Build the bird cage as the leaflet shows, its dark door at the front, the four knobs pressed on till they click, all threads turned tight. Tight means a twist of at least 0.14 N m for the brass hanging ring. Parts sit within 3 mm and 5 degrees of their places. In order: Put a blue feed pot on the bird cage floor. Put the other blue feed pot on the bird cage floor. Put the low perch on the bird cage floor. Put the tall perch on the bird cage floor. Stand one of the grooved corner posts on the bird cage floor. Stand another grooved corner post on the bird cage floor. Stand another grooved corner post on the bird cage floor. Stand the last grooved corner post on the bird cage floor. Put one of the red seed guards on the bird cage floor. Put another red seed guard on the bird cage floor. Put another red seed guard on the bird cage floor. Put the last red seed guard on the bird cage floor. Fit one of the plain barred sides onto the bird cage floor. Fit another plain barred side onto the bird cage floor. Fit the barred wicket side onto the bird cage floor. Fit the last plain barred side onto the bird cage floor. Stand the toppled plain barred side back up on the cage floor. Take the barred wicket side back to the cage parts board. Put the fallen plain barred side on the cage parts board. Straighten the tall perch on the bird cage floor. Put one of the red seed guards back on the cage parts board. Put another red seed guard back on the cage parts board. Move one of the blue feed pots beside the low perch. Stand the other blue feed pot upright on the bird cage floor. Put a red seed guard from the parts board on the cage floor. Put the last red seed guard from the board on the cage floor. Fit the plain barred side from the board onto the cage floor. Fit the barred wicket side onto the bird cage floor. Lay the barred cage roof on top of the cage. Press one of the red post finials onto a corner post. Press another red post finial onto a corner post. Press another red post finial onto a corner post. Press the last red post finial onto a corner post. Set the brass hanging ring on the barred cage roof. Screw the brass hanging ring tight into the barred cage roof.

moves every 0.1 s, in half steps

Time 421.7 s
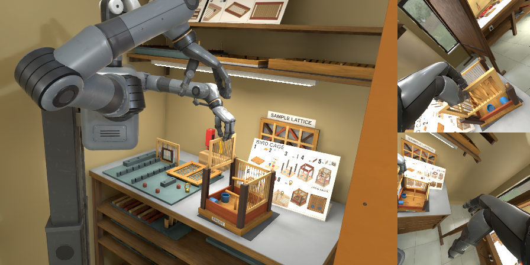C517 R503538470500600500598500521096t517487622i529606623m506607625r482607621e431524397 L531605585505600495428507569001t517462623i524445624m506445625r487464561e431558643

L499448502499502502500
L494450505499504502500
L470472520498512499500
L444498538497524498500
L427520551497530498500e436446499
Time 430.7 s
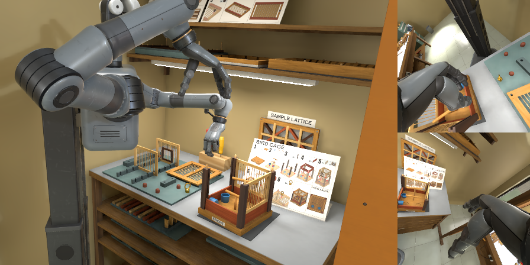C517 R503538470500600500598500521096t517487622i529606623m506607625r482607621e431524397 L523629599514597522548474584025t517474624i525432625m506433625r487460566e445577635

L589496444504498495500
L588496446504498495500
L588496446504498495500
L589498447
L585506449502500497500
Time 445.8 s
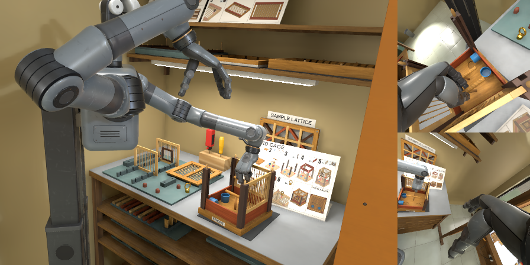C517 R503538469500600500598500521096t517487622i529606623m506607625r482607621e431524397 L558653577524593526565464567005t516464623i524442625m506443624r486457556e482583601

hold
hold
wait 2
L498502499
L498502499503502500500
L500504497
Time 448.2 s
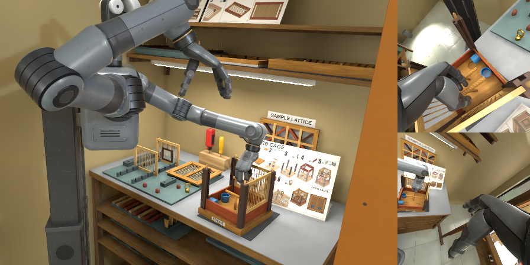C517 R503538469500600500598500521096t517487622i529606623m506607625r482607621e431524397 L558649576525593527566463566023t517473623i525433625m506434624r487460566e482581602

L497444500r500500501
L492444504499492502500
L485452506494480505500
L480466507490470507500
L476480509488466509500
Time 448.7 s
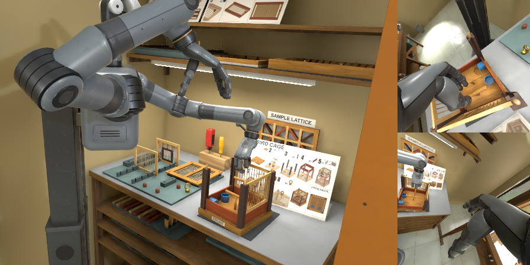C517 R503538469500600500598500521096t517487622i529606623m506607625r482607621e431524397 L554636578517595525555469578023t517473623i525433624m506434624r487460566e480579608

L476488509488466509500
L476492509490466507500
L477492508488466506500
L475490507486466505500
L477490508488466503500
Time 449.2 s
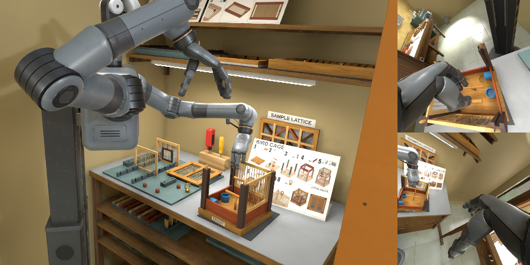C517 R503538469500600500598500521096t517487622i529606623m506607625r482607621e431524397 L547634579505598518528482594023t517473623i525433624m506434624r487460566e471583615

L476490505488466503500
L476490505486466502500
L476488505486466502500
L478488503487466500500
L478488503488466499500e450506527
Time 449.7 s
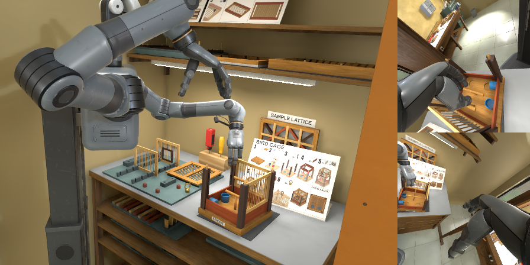C517 R503538469500600500598500521096t517487622i529606623m506607625r482607621e431524397 L540631580500600506495494600023t517473623i525433624m506434624r487460566e459587622

L475490504488466499500
L474488501488466499500
L474488501488466499500
L476486502488466496500
L476486499489464494500
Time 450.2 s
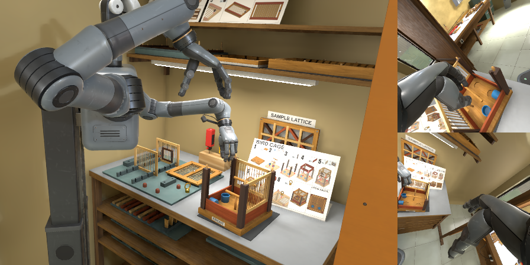C517 R503538470500600500598500521096t517487622i529606623m506607625r482607621e431524397 L534627580502600496463505593023t517473623i525433624m506434624r487460566e443589628

L474484498491464496500
L474482498491466496500
L474484498491466496500
L474496498492466494500
L475512497494468495500
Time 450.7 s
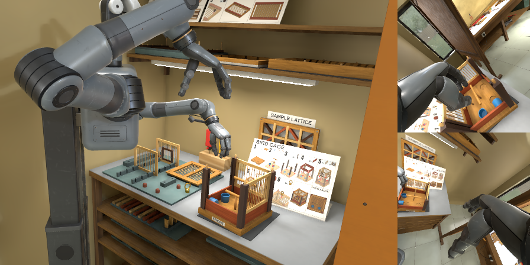C517 R503538469500600500598500521096t517487622i529606623m506607625r482607621e431524397 L527624580510599489435514574023t517473623i525433624m506434624r487460566e426591630

L482532497495476496500
L494556498
L500574500
L502578501500500500500
L500578500
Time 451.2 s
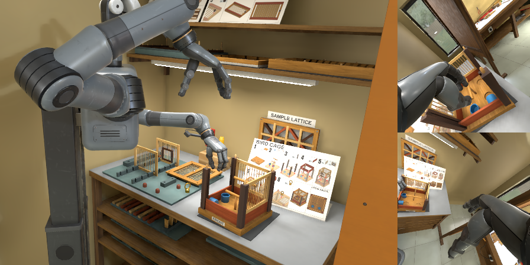C517 R503538469500600500598500521096t517487622i529606623m506607625r482607621e431524397 L525642579511599488429516569023t517473623i525433624m506434624r487460566e419596626

L500576500
L498574499
L498574499
L500564500
L502550501
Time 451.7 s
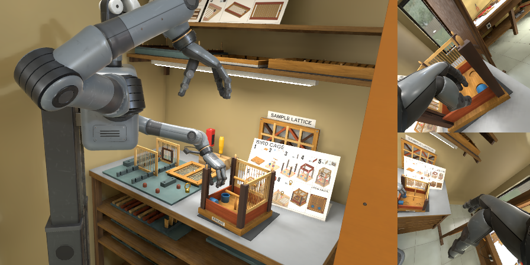C517 R503538469500600500598500521096t517487622i529606623m506607625r482607621e431524397 L525661579511599488430516569023t517473623i525433624m506434624r487460566e419601621

L500532500
L499512502
hold
hold
L500500500
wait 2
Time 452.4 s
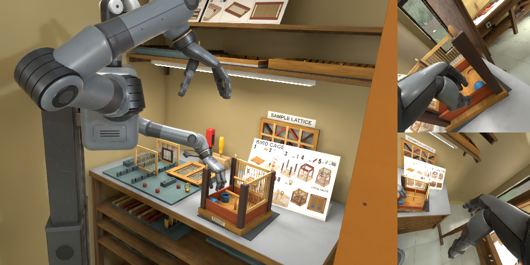C517 R503538469500600500598500521096t517487622i529606623m506607625r482607621e431524397 L525664579511599488430516569023t517473623i525433624m506434624r487460566e419602620

hold
Lt500496500i500504500m500503500
Lt500493499i500503499m500503499r500500499
Lt500499500i500501500m500501500r500500501
Lt500498500i500502500m500502500r500500501
Lt501488497i499507499m500506498r500500498
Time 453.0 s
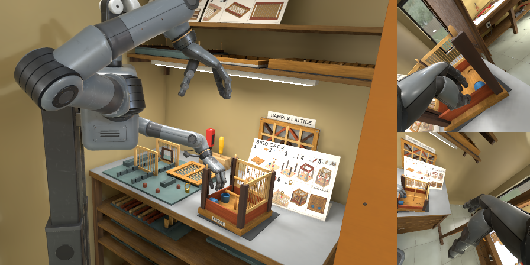C517 R503538469500600500598500521096t517487622i529606623m506607625r482607621e431524397 L525664579511599488430516569017t517470623i525436624m506436624r487460567e419602620

Lt500501500i500499500m500501500r500500499
Lt501492498i500504499m500504499r500500498
Lt499506502i500497501m500497502r500500501
L500510500500498500500m500498501
L500528500
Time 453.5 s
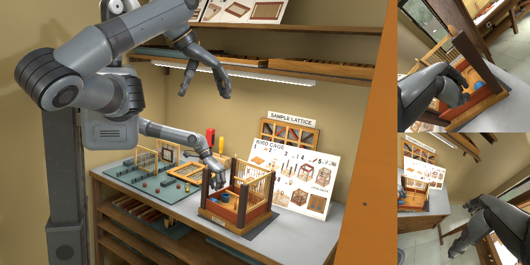C517 R503538469500600500598500521096t517487622i529606623m506607625r482607621e431524397 L525664579511599488429516569012t517467623i525438624m506438624r487460566e419602620

L500538500r500500501
L501534498
L500524500
L500510500
hold
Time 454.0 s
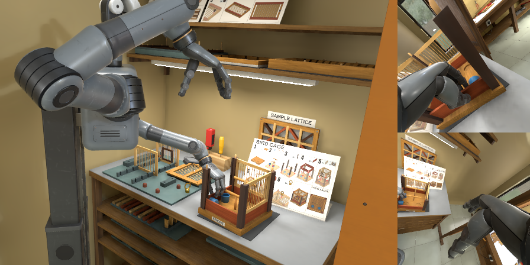C517 R503538469500600500598500521096t517487622i529606623m506607625r482607621e431524397 L525672579511599488429516568015t517469624i525437625m506437624r487460567e420604618

hold
Lt500497500i500503500m500503500
Lt500495500i500505500m500505500
Lt500495500i500505500m500505500
Lt500495500i499505500m500505500
Lt500495500i499505500m500505500
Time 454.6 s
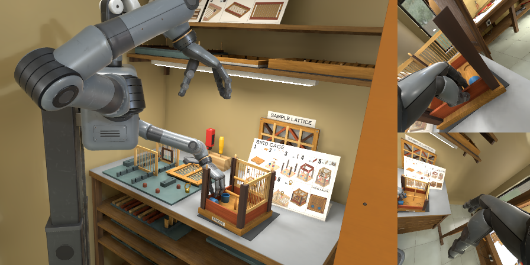C517 R503538469500600500598500521096t517487622i529606623m506607625r482607621e431524397 L525672579511599488429516568006t517464624i524442625m506442625r487460567e420604618

Lt501500500m500501500
Lt502488496i500506498m500505497r500500499
Lt503476490i499511495m500510494r500500497
Lt504467483i499515492m500515491
Lt504469484i499516492m500514492r500500497
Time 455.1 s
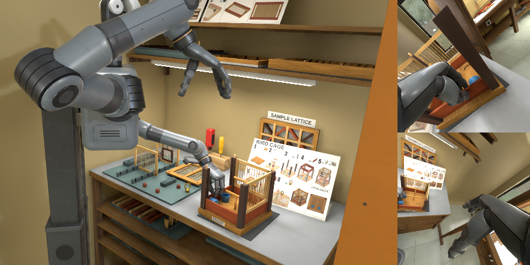C517 R503538469500600500598500521096t517487622i529606623m506607625r482607621e431524397 L525672579511599488429516569001t516462623i524444625m506444624r487460564e420604618

Lt505469485i499517493m500515492r500500497
Lr500500497
Lr500500497
Lt506470485r500504500
hold
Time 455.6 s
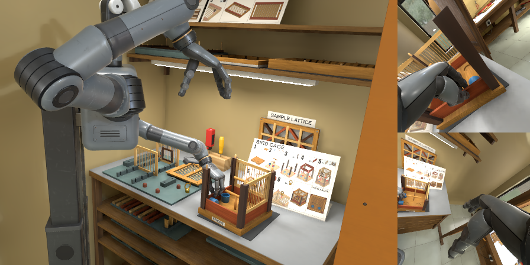C517 R503538469500600500598500521096t517487622i529606623m506607625r482607621e431524397 L525672579511599488429516569001t516461623i524444625m506444624r487460561e420604618

hold
Lr500502501
hold
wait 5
L500480500
L500460500e489496504
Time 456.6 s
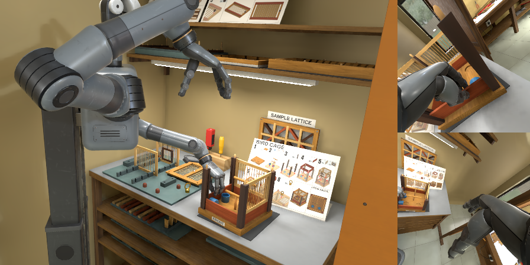C517 R503538470500600500598500521096t517487622i529606623m506607625r482607621e431524397 L525669579512599488429516569001t517461623i524444625m506444624r487465562e420603618

L500450500
L498448499
L498448499
L500448500
L500446500
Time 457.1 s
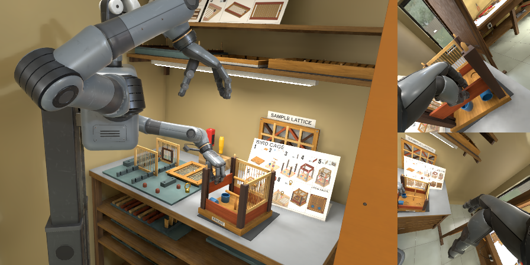C517 R503538469500600500598500521096t517487622i529606623m506607625r482607621e431524397 L525655579512599489429516568001t517461623i524444625m506444624r487465562e418601621

L500446500
L498448499
L500448500
L501448498
L500448500
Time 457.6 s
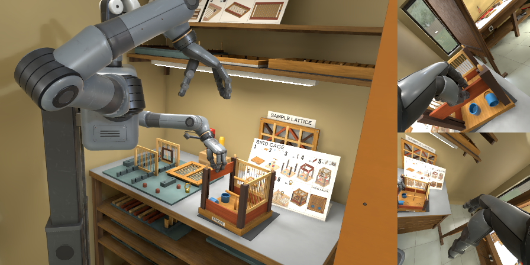C517 R503538469500600500598500521096t517487622i529606623m506607625r482607621e431524397 L525640579512599489429516568001t517461623i524444625m506444624r487465562e418597625

L500446500
L500448500
L500448500
L500448500
L500446500
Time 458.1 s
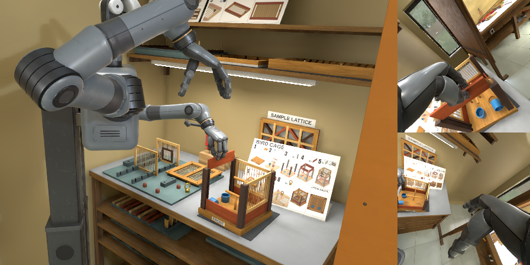C517 R503538469500600500598500521096t517487622i529606623m506607625r482607621e431524397 L525626579512599488429516568001t517461623i524444625m506444624r487465562e419593628

L498450503500498500500
L489470522502490501500e485492504
L480492547505480504500
L471518566505472506500
L464538575504468508500
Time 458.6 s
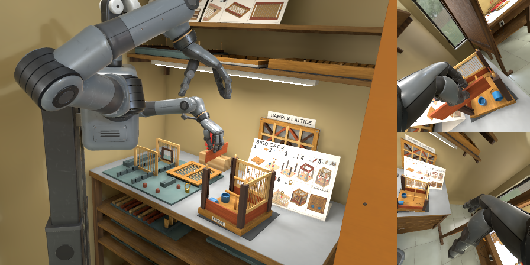C517 R503538469500600500598500521096t517487622i529606623m506607625r482607621e431524397 L520623590510599493418512556001t517461623i524444625m506444624r487465562e413590630

L460548580504466508500
L460550580505464506500
L459548579504464505500
L456544577504464505500
L453542577504464505500
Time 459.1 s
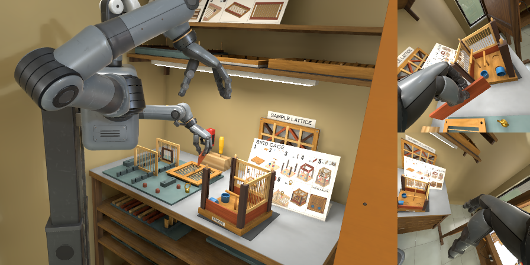C517 R503538469500600500598500521096t517487622i529606623m506607625r482607621e431524397 L508636612505600498403506525001t517461623i524444625m506444624r487465562e395589625

L450542577501464506500
L447540575501464506500e453510463
L447538575502464504500
L443536577502464501500
L440534577502464501500
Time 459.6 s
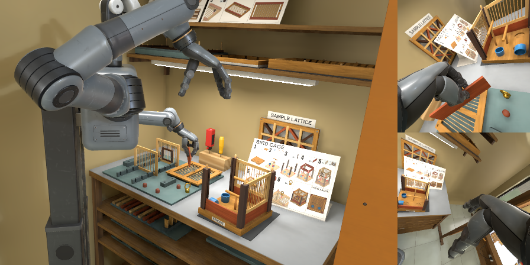C517 R503538470500600500598500521096t517487622i529606623m506607625r482607621e431524397 L493647634503600500400503491001t517461623i524444625m506444624r487465562e382591615

L437534575500464503500
L437532575500466503500
L434530576502464501500
L432526574501464498500
L434524573501464498500
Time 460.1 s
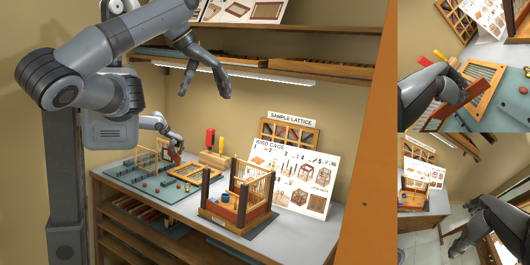C517 R503538470500600500598500521096t517487622i529606623m506607625r482607621e431524397 L475655655502600500409502458001t517461623i524444625m506444624r487465562e374592605

L431522573503464500500
L430518570504464498500
L430520570504464498500
L435526564504468498500
L446532552503474500500
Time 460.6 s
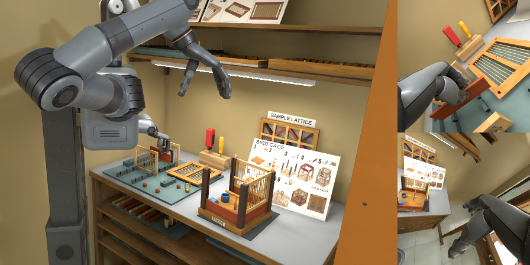C517 R503538469500600500598500521096t517487622i529606623m506607625r482607621e431524397 L456661673503600503428505431001t517461623i524444625m506444624r487465562e372596597

L469534532503484500500
L489532512
L499518502500498500500
L500506500
hold
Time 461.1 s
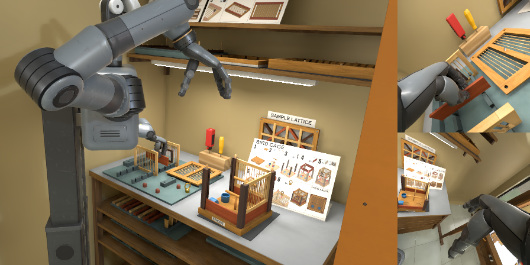C517 R503538469500600500598500521096t517487622i529606623m506607625r482607621e431524397 L453667676504600504431505427001t517461623i524444625m506444624r487465562e374599595

L501500498502500501500
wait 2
L500498500
hold
L500500500501500498500
L498504499502496497500
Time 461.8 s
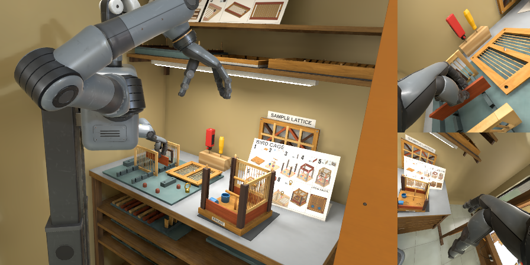C517 R503538470500600500598500521096t517487622i529606623m506607625r482607621e431524397 L454667676504600505431506427001t517461623i524444625m506444624r487465562e374599594

L498506499504494495500
L500506500505494496500
L500506500505494496500
L499504502504496495500
L499504502502496497500
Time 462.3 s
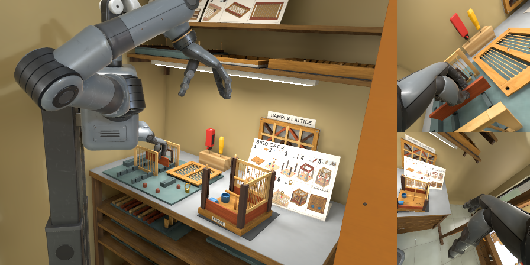C517 R503538469500600500598500521096t517487622i529606623m506607625r482607621e431524397 L454668676507599509436511424001t517461623i524444625m506444624r487465562e376602590

hold
hold
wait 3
L500502500
L500506500500502500500
L500510500
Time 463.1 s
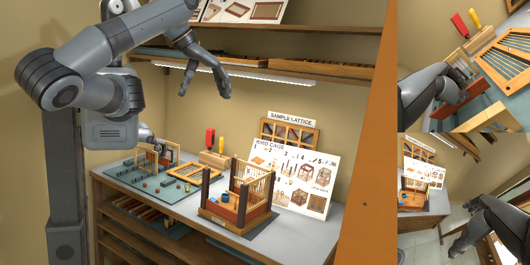C517 R503538469500600500598500521096t517487622i529606623m506607625r482607621e431524397 L453669676508599509436512424001t517461623i524444625m506444624r487465562e377603589

L500510500
L500512500
L500512500
hold
hold
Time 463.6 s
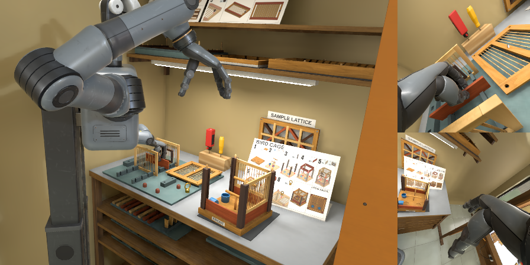C517 R503538469500600500598500521096t517487622i529606623m506607625r482607621e431524397 L453672676508599509436512424001t517461623i524444625m506444624r487465562e378604589

hold
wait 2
L500508500
L500516500
L500518500
L500514500
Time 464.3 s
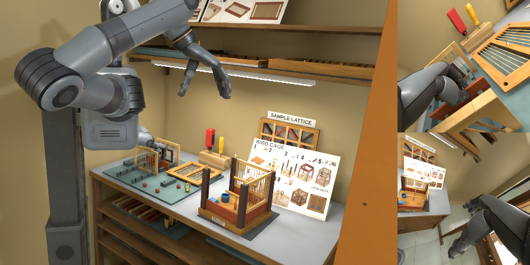C517 R503538470500600500598500521096t517487622i529606623m506607625r482607621e431524397 L454675676508599509436512424001t517461623i524444625m506444624r487465562e379605589

L498508499
hold
hold
L500502500t502484494i499509497m500508496
Lt499500500i500501500m500501500
Lt500501500i500499500m500499500
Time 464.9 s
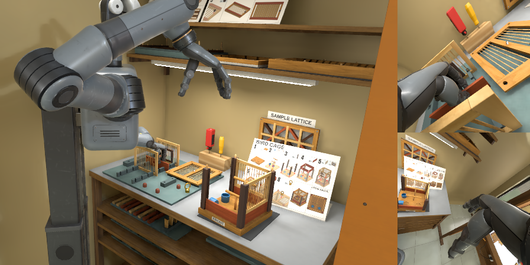C517 R503538469500600500598500521096t517487622i529606623m506607625r482607621e431524397 L453676676508599509436512424003t516463623i524443625m506444624r487465562e379605589

Lt500501500i500498500m500498500
Lt500501500i500498500m500498500
Lt500502500i500498500m500497500
Lt500506500i501494500m500494500r500498502
Lm500495500r500497503
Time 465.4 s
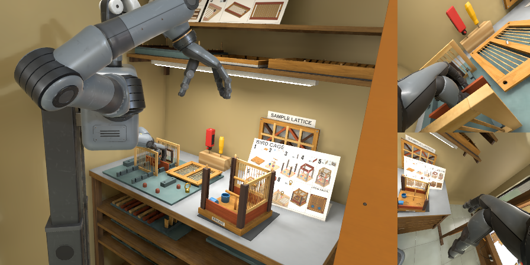C517 R503538470500600500598500521096t517487622i529606623m506607625r482607621e431524397 L453676676508599509436512424013t516467623i525438625m506438624r487464563e379605589

Li500496499r500497503
Lr500497502
L500488500
L500468500r500499501
L500452500
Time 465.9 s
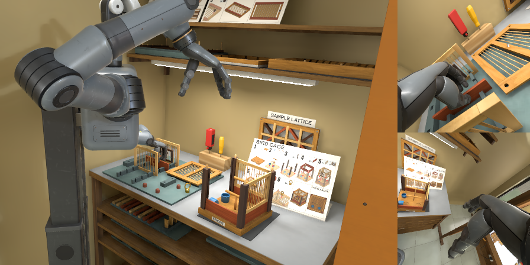C517 R503538470500600500598500521096t517487622i529606623m506607625r482607621e431524397 L453672676508599509436512424017t516470623i525436624m506436624r487460566e378604589

L501444498500502500500
L508444486500510500500
L519448467500522500500
L530456453500532500500
L533468445500536500500
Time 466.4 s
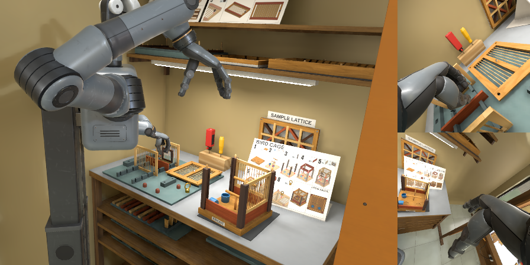C517 R503538469500600500598500521096t517487622i529606623m506607625r482607621e431524397 L458658669509599508423512437017t516470623i525436624m506436624r487460567e370596592

L533476442498536499500
L535478443498536499500
L535480443500538500500
L535482443500538500500
L535482443498538499500
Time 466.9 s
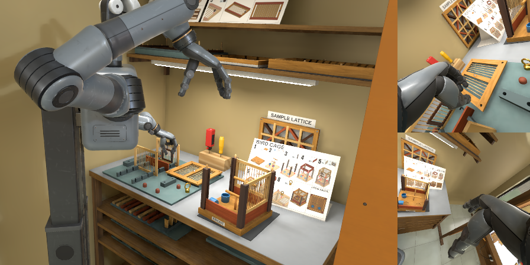C517 R503538469500600500598500521096t517487622i529606623m506607625r482607621e431524397 L468652653512599505406512468017t516470623i525436624m506436624r487460567e364583602

L533480445498538499500
L533480445498538499500
L533482445498536499500
L535480443500536500500
L533480445499536502500
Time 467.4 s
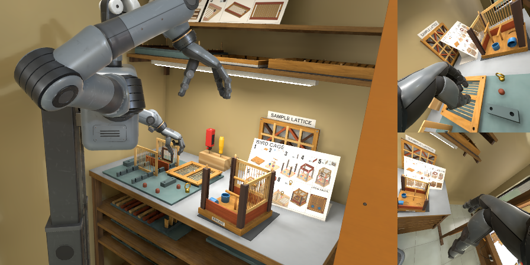C517 R503538470500600500598500521096t517487622i529606623m506607625r482607621e431524397 L477647637513599500401513502017t516470623i525436624m506436624r487460567e367569615

L535478446497538500500
L535478446498538499500
L534478448500536500500
L534478448500536500500
L532478447500538500500
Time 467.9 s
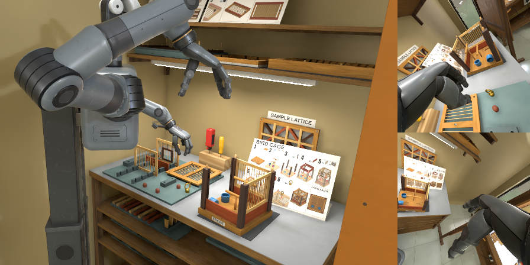C517 R503538470500600500598500521096t517487622i529606623m506607625r482607621e431524397 L486641623512599496408513536017t516470623i525436624m506436624r487460567e378558628

L532478447499538502500
L534478448499536502500
L533480449500536500500
L533480449500536500500
L531480448499536502500
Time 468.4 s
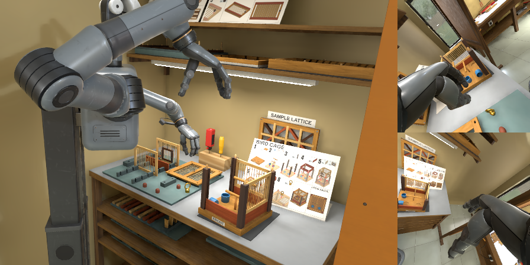C517 R503538470500600500598500521096t517487622i529606623m506607625r482607621e431524397 L495635608509599492426512566017t516470623i525436624m506436624r487460567e391558636

L531480448499536502500
L533480449500538500500
L531482451500538500500
L531482451500536500500
L533484452502536501500
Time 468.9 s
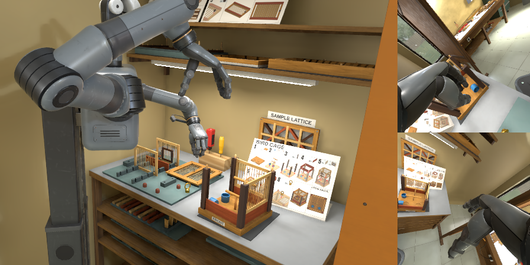C517 R503538470500600500598500521096t517487622i529606623m506607625r482607621e431524397 L504630594505599491454510588017t516470623i525436624m506436624r487460567e407563640

L531484451502536501500
L530484453500536500500
L530484453500536500500
L532486454500536500500
L532486454501536498500
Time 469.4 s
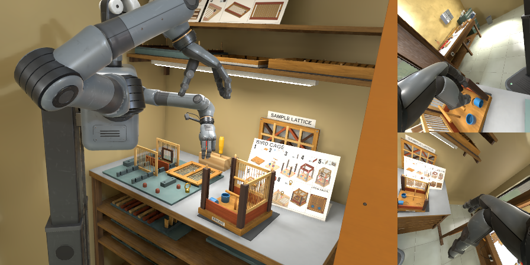C517 R503538470500600500598500521096t517487622i529606623m506607625r482607621e431524397 L512626581501600490487510599017t516470623i525436624m506436624r487460567e427574639

L530486453503536500500
L529486454502536501500
L528488456502536501500i500501500
L528488456501536498500
L528490456501536498500
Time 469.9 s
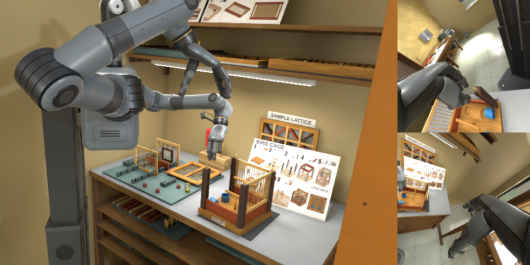C517 R503538469500600500598500521096t517487622i529606623m506607625r482607621e431524397 L520623568498600492522508597017t516470623i525437624m506436624r487460567e448580632

L528490456503536500500
L528492456503536500500
L528494456501536498500
L528496456501536498500
L525498456502536497500
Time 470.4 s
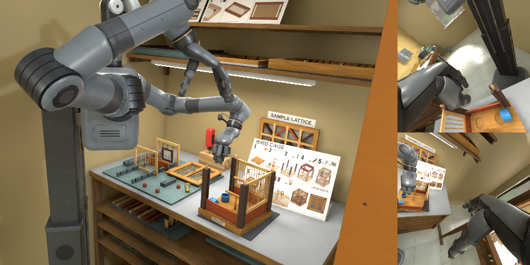C517 R503538469500600500598500521096t517487622i529606623m506607625r482607621e431524397 L528621556496600495555506584017t516470623i525437624m506436624r487460567e468580620

L523512459502534497500
L522528464501530498500
L516546475501522498500
L507564490
L500574500
